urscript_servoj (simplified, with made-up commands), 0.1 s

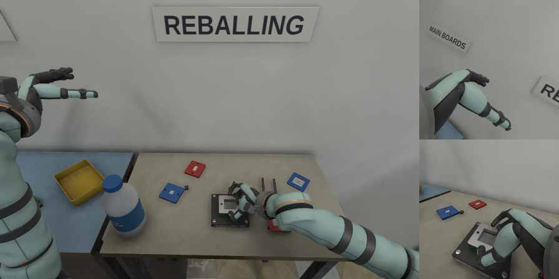R joints 20 47 -40 125 41 -64 102, 415 -107 36, 8 64 -77, 99 -12 0, 32, tips 14 9 92, 13 71 92, 5 37 53. L joints 37 10 14 133 45 -96 105, 507 196 373, 69 -70 -19, -73 -67 -17, 81, tips 13 10 103, 18 -89 104, 3 -89 105. Torso joints 348. Base. Camera 93 -20 550, 76 -8 -64, -11 -99 0
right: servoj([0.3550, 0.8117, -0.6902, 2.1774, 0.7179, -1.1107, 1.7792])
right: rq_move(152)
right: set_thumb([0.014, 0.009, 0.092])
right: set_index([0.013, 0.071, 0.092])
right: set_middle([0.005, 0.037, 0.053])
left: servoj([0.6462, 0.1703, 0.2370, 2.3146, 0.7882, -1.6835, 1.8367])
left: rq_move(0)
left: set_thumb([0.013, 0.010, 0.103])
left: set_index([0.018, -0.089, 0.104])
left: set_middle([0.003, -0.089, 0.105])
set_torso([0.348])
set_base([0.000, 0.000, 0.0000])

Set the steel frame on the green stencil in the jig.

right: servoj([0.3536, 0.8116, -0.6907, 2.1757, 0.7162, -1.1087, 1.7778])
right: rq_move(142)
right: set_thumb([0.015, 0.006, 0.094])
right: set_index([0.013, 0.073, 0.095])
left: servoj([0.6465, 0.1702, 0.2366, 2.3138, 0.7876, -1.6831, 1.8365])
set_base([0.000, 0.000, 0.0002])
